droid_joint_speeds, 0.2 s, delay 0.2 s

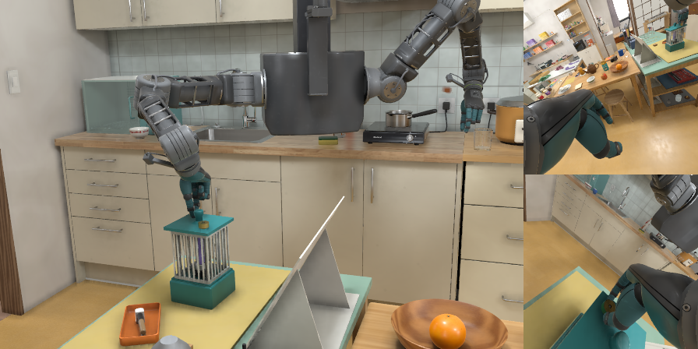R joints 97 56 -113 79 -59 104 39, 465 -391 228, -1 1 -100, -95 32 1, 11, tips 11 29 124, 16 63 126, 7 45 63, -10 43 55. L joints -17 147 -116 119 49 84 24, -18 546 332, -3 -17 -98, -99 17 0, 23, tips 15 -20 124, 15 -73 125, 7 -43 74, -10 -40 66. Torso joints 386. Base. Camera 1837 -310 644, -97 7 -23, 8 100 -3

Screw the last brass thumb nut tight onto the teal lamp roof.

[0.00, 0.04, 0.01, 0.03, 0.02, -0.08, 0.13, 1.00, 0.000, 0.000, 0.000, 0.000, 0.000, 0.000, 0.000, 0.000, 0.000, 0.000, 0.000, 0.000, 0.00, 0.00, 0.00, 0.00, 0.00, 0.00, 0.00, 0.76, 0.000, 0.000, 0.000, 0.000, 0.000, 0.000, 0.000, 0.000, 0.000, 0.000, 0.000, 0.000, 0.000, 0.000, 0.000, 0.00]
